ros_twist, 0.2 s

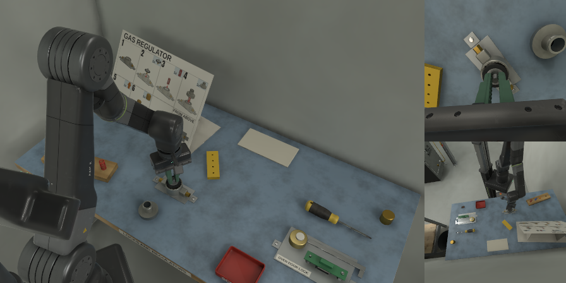R 296 -339 58, 0 1 -100, 0 100 1, 11. Base. Camera -413 -143 1010, 62 -29 -73, -42 -91 0

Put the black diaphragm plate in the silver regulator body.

twist: {linear: {x: -0.002, y: -0.003, z: -0.025}, angular: {x: 0.00, y: 0.00, z: 0.00}}
gripper: {position: 0.000}
cmd_vel: {linear: {x: 0.000, y: 0.000}, angular: {z: 0.00}}
